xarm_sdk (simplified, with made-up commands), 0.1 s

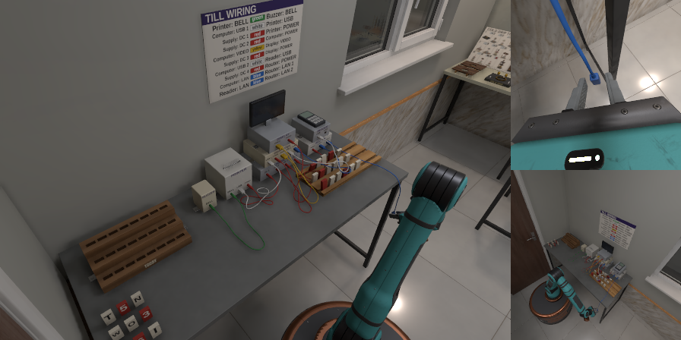R 479 -543 608, 75 -1 -66, -1 -100 1, 34. Camera -261 519 1807, 71 -29 -64, -38 -93 0
arm.set_servo_cartesian([479.2, -542.5, 607.9, 179.5, -48.9, -0.1])
arm.set_gripper_position(261)

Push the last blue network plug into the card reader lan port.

arm.set_servo_cartesian([479.8, -543.1, 608.4, 179.5, -48.9, 0.0])
arm.set_gripper_position(0)
